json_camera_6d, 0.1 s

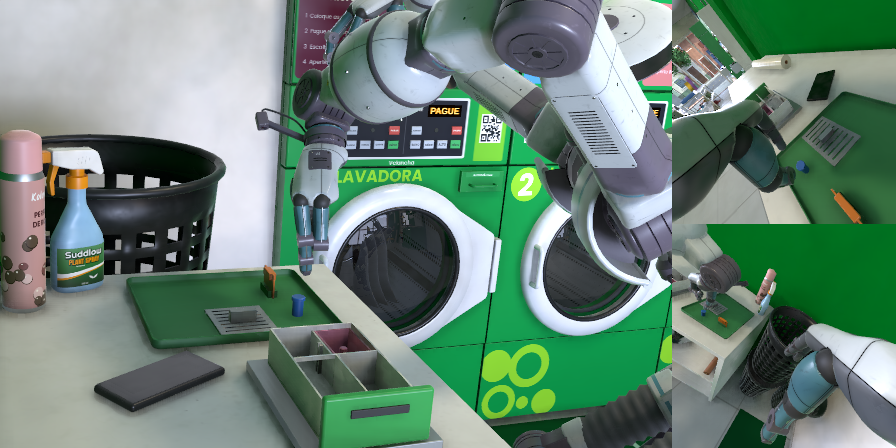R 67 -302 1795, -7 96 29, -92 5 -40, 119, tips 21 -14 152, 30 130 154, 6 130 155. L -44 49 1415, -7 97 23, -7 -24 97, 19, tips 22 -30 153, 23 -85 154, 9 -54 93. Camera 550, 7 -96 -28
{"right": {"position": [0.067, -0.302, 1.795], "rotation": [0.396, 0.289, -0.872, -0.916, 0.054, -0.398], "gripper": 0.119, "thumb": [0.021, -0.014, 0.152], "index": [0.030, 0.130, 0.154], "middle": [0.006, 0.130, 0.155]}, "left": {"position": [-0.044, 0.049, 1.415], "rotation": [-0.995, -0.053, -0.082, -0.068, -0.238, 0.969], "gripper": 0.019, "thumb": [0.022, -0.030, 0.153], "index": [0.023, -0.085, 0.154], "middle": [0.009, -0.054, 0.093]}}

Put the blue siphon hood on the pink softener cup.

{"right": {"position": [0.067, -0.303, 1.795], "rotation": [0.396, 0.288, -0.872, -0.916, 0.054, -0.398], "gripper": 0.119, "thumb": [0.021, -0.014, 0.152], "index": [0.030, 0.130, 0.154], "middle": [0.006, 0.130, 0.155]}, "left": {"position": [-0.047, 0.068, 1.422], "rotation": [-0.996, -0.055, -0.075, -0.060, -0.247, 0.967], "gripper": 0.019, "thumb": [0.022, -0.030, 0.153], "index": [0.023, -0.086, 0.155], "middle": [0.009, -0.054, 0.093]}}
